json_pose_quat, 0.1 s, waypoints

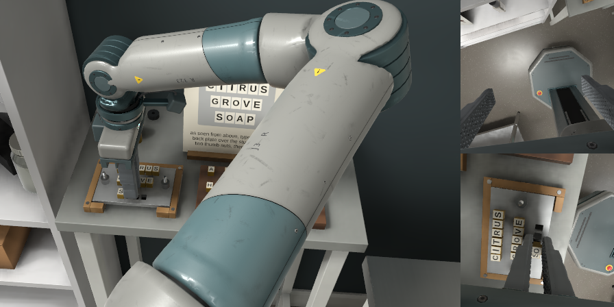R 523 -92 945, 0 0 -100, -99 -14 0, 14. L 331 162 1233, 0 0 -100, 0 -100 0, 128. Camera 6 -332 1611, 69 9 -72, 19 -98 6
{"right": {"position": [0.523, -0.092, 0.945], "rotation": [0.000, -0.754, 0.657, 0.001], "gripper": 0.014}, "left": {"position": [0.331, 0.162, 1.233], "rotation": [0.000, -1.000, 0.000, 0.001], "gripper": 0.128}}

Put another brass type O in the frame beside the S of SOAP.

{"right": {"position": [0.523, -0.092, 0.933], "rotation": [0.001, -0.755, 0.656, -0.001], "gripper": 0.008}, "left": {"rotation": [0.000, -1.000, -0.002, 0.001]}}
